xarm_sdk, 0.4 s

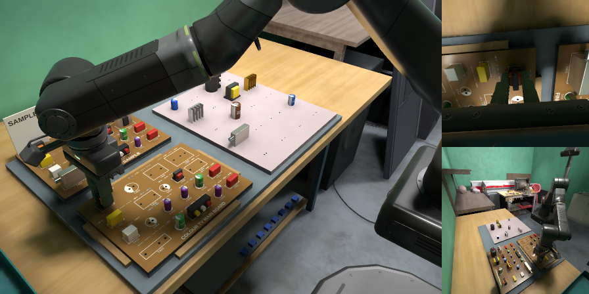R 579 452 816, 0 0 -100, 100 -1 0, 19. Camera 112 680 1291, 50 -62 -60, -77 -64 1
arm.set_servo_cartesian([579.4, 452.1, 815.8, -179.8, 0.1, 89.3])
arm.set_gripper_position(143)

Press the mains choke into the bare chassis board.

arm.set_servo_cartesian([578.7, 451.2, 804.5, -179.8, 0.0, 89.3])
arm.set_gripper_position(1)
